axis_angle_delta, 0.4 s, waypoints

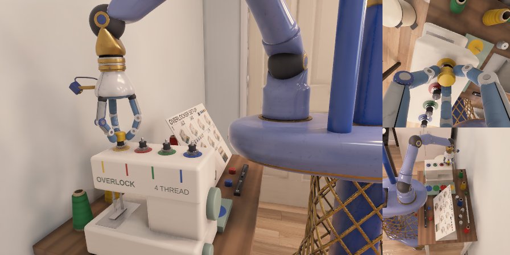R 441 336 276, 0 0 -100, -18 -98 0, 25, tips 0 -20 147, 18 11 147, -18 10 147. Base. Camera 88 794 414, 33 -91 -23, -94 -33 -4

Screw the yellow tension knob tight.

position: 0.0 0.1 0.0; rotation: 0.00 0.00 1.00 38.2; gripper: 3.4; thumb: 0.0 -0.6 -0.1; index: 0.5 0.2 -0.1; middle: -0.4 0.2 -0.1
base: 0.0 0.0 0.0
